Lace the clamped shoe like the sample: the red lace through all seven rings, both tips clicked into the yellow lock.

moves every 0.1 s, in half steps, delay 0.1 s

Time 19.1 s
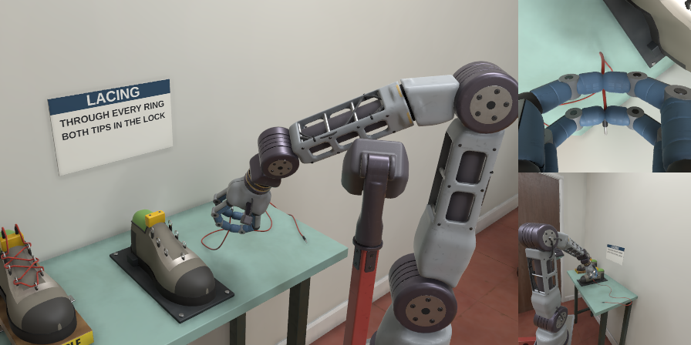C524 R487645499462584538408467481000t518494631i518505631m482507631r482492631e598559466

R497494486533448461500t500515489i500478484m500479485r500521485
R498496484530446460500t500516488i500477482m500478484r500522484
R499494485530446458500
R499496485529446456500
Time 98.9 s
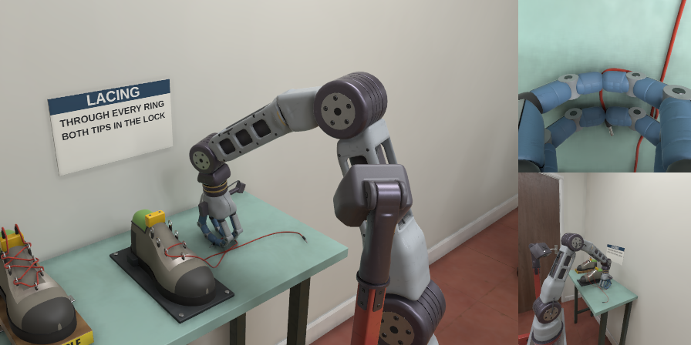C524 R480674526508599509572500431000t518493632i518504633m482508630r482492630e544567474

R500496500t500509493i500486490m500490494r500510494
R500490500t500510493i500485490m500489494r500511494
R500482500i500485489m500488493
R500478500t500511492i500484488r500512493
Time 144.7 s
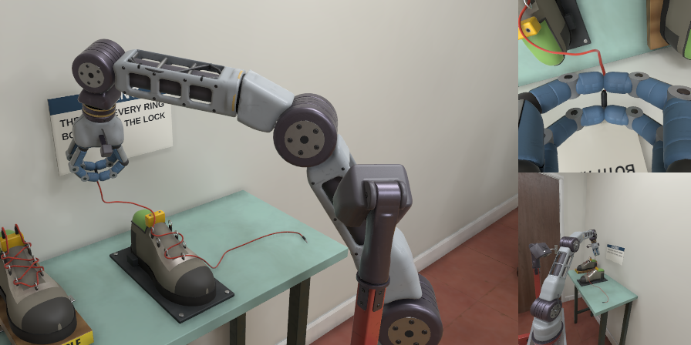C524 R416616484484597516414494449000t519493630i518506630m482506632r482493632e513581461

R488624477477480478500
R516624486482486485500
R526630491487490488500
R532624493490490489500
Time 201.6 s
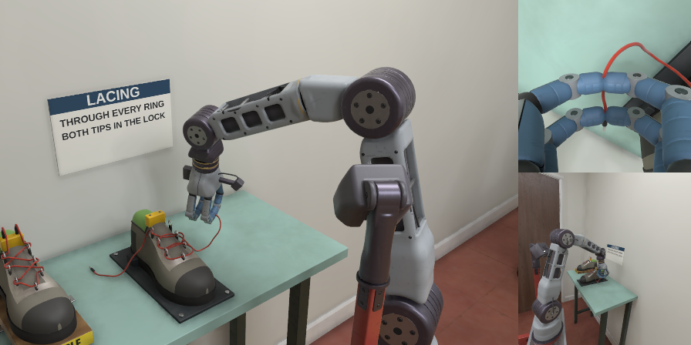C524 R472649517493597524484523404000t519494630i518505630m482507630r482493630e557561461

R512456473528430488500t500509494i500486491m500486491r500514491
R512456473529432486500t500508495i500488492m500487492r500513492
R511458471531434485500t500507496i500489494m500489494r500511494
R504464469530436483500t500508495i500487492m500487492r500513492
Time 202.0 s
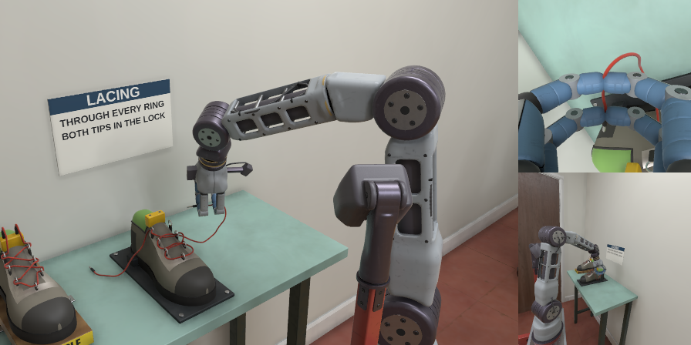C524 R474640511487591539532541415000t519494630i518505630m482507630r482493630e567559454

R495474468528442484500t500510493i500485490m500485490r500515490
R480492467521456488500t500511492i500483488m500483488r500517488
R469506466514472493500t500510493i500484489m500484490r500516490
R467518472505486496500t500506496i500490494m500490494r500510494
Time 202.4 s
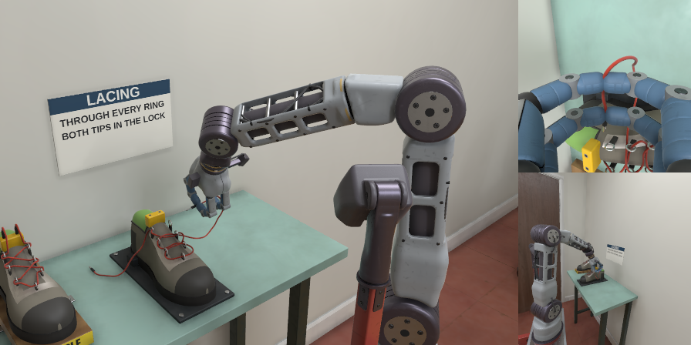C524 R470638505481586548561549437000t519494630i518505630m482507630r482493630e571559452

R472518480502496499500
R481512490
R492506496
Rr500510494
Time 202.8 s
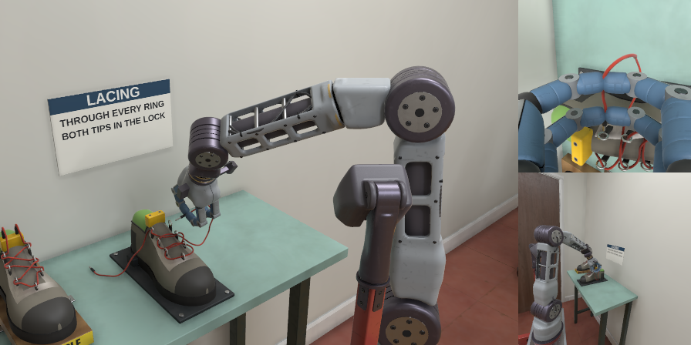C524 R466640502480585548562549439000t519494630i518505630m482507630r482493630e567559453

hold
R500500500
R495502498
R487504494501498502500
R482506491
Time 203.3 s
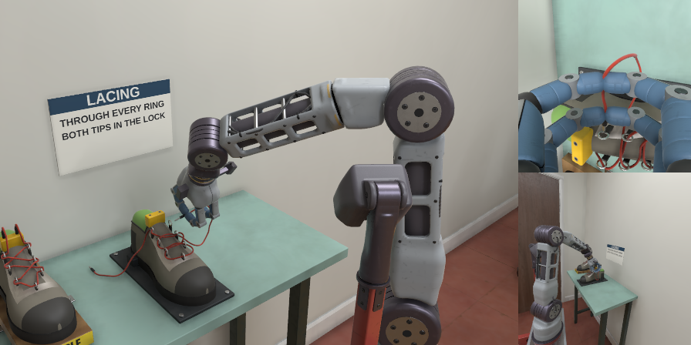C524 R465641502479585548562549439000t519494630i518505630m482507630r482493630e566559453

R484506491
R485506493
R487504494
R492504494
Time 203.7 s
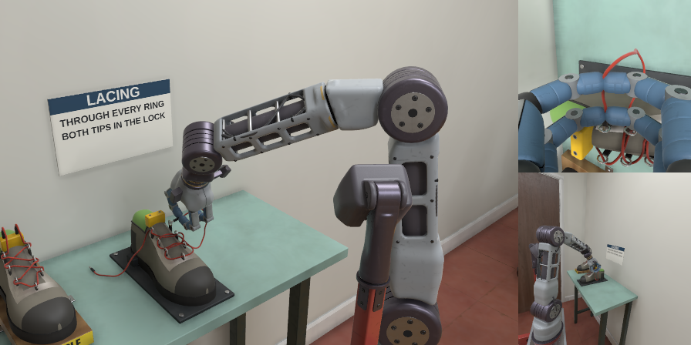C524 R462642500479585548562550440000t519494630i518505630m482507630r482493630e564560453

R495502498
R499500498m500490494
R499498498499498503500
R501498497496496506500
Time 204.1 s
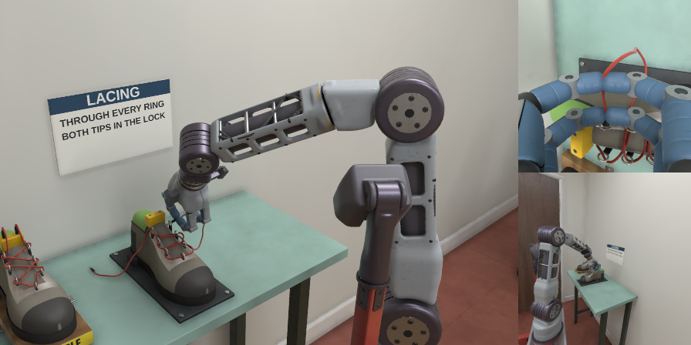C524 R461642500478585548562550440000t519494630i518505630m482507630r482493630e564560453

R500498500494494506500
R498502501488490513500
R496508501483484519500m500490494
R496512501477480525500t500507495i500489493m500489493r500511493
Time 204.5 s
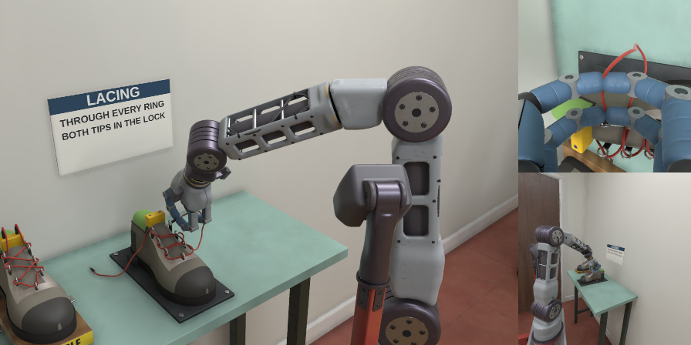C524 R461643500468586540562551440000t519494630i518505630m482508630r482493630e568559453

R494514502474476528500t500509495i500487492m500487492r500513492
R492512503476478528500t500510494i500485490m500485490r500515490
R492508501483484523500t500510493m500484490r500516489
R496504499489490512500t500509494i500486491m500486491r500514491
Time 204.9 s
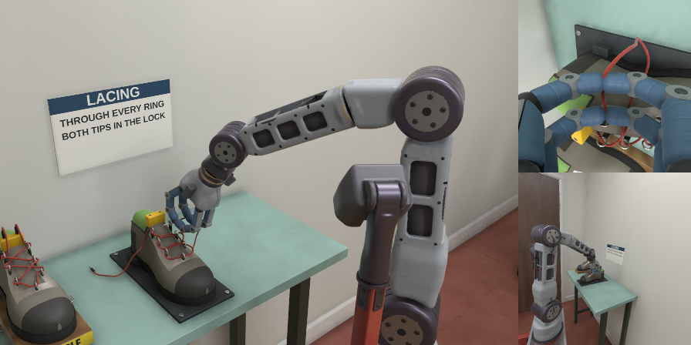C524 R459645499448583520561553441000t519494630i518505630m482507630r482493630e572559452

R498500501496496506500t500506496i500490494m500490494r500510494
R500500500
hold
hold
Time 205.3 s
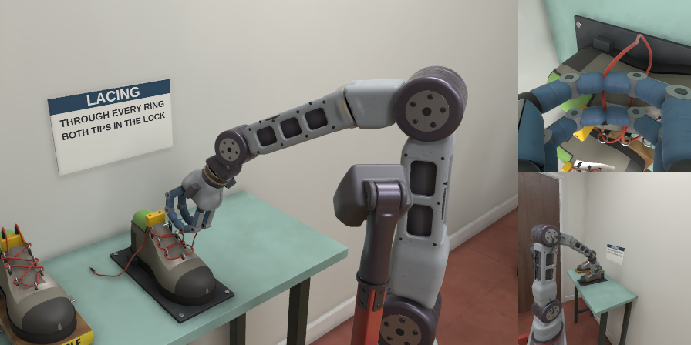C524 R458645499446582518561553441000t519494630i518505630m482507630r482493631e573559452

hold
Rt500504497i500493495m500493495r500507495
Rt500498499i500501498m500500498r500500498
Rt500493500i500508500m500506500r500494500
Rt500492501i500510501m500507501r500494500
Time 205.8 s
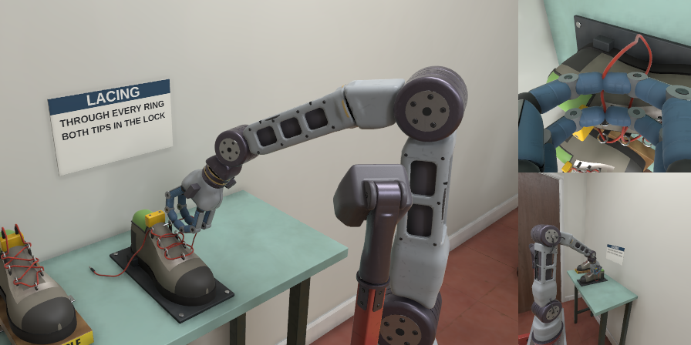C524 R458645499446582518561553441001t519491630i518507630m482509630r482491630e573559452

Rt499493501i500509501m500506501r500494501
Rt500497501i500504501m500503501
Rt499500500i500501500r500499500
Rt500501500i500499500
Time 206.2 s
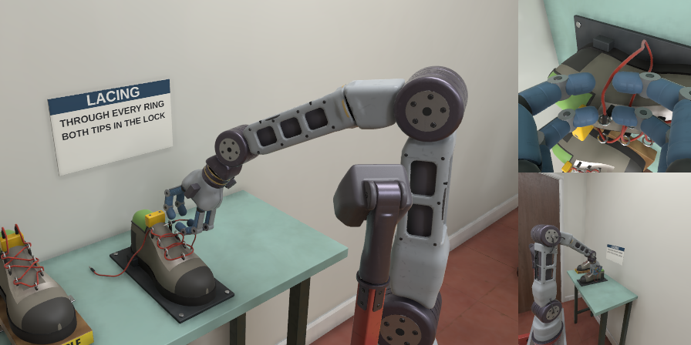C524 R458645499446582518561553441014t518485631i518515631m482514631r482486631e573559452

hold
hold
R503494497
R506484492502502499500
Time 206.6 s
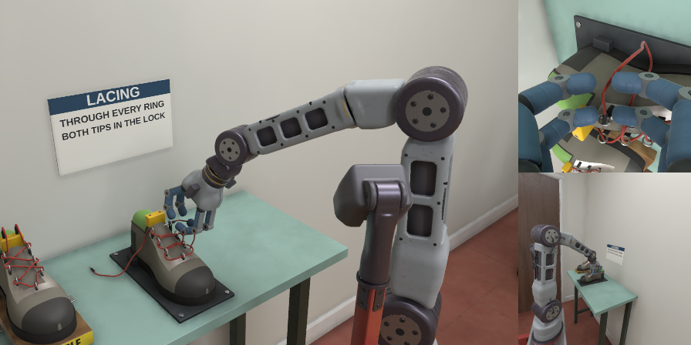C524 R459645499446582518561553441012t518486631i518514631m482514631r482486631e573559452

R504482486509512495500
R496486482516522492500
R488490479522528490500
R488492477526532491500
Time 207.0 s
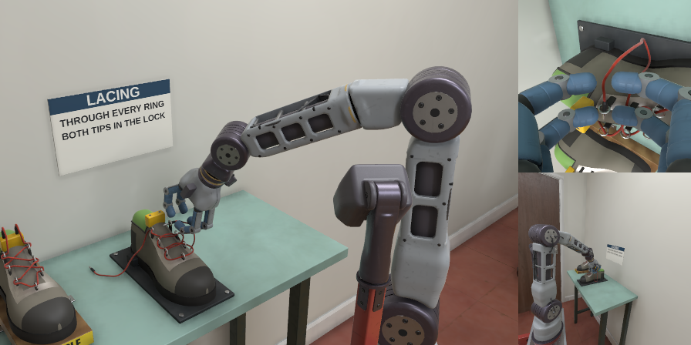C524 R458642496453582532556556439012t518486631i518514631m482514631r482486631e574559451

R490494482525530491500
R490494489517522494500
R494496496509512497500
hold
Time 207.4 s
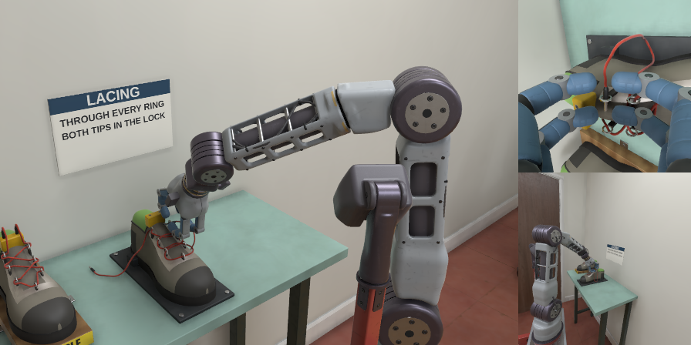C524 R457641494463579549549561438012t518486631i518514631m482514631r482486631e568559452

hold
hold
hold
hold
